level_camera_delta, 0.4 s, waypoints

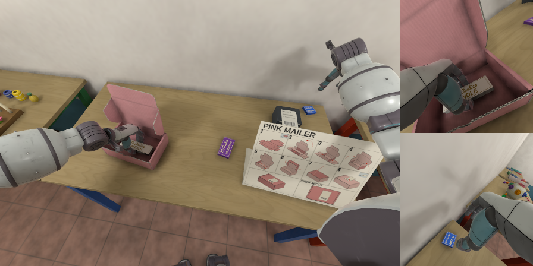R 639 549 674, -2 98 20, 99 -1 14, 75, tips 22 10 153, 30 106 155, 6 106 155. L -306 717 442, 7 100 -2, -33 0 -94, 39, tips 22 -27 153, 30 -87 154, 5 -88 154. Base. Head -9 54. Camera 1531, 0 81 58, 100 0 0

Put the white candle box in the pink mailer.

R501501500500500500501t500500500i500500500m500501499 L501511500500500500485t502482496i500512497m500504499 B500500500
